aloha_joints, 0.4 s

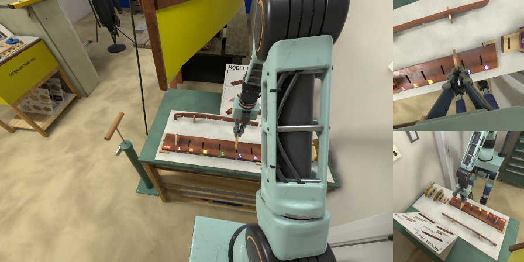R joints -16 37 -16 107 15 37 -9, 505 29 148, 0 -1 -100, 1 -100 1, 5. Torso joints 423. Base. Head 9 52. Camera -5 147 773, 61 10 -78, 15 -99 0
[-0.279, 0.647, -0.273, 1.874, 0.261, 0.653, -0.155, 0.04, 0.423, 0.000, 0.000, 0.000, 0.154, 0.900]

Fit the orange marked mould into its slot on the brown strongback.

[-0.500, 0.663, -0.290, 1.843, 0.283, 0.676, 0.040, 0.00, 0.423, 0.000, 0.000, 0.000, 0.154, 0.898]
